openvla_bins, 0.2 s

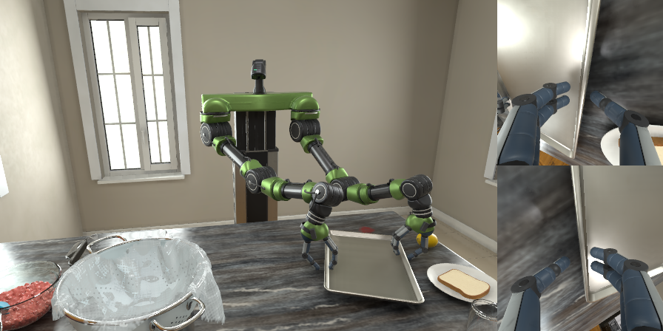R 246 325 1040, 26 96 2, 92 -25 -31, 30, tips 0 -24 145, 12 23 147, -12 23 146. L 537 303 1097, -40 90 17, 90 42 -11, 29, tips 0 24 145, 12 -23 146, -12 -23 146. Camera 633, -2 -96 -27

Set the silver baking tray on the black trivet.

128 125 127 123 129 124 65 128 125 128 128 130 128 128 130 128 129 124 127 126 128 127 64 128 130 128 128 126 128 128 125 128
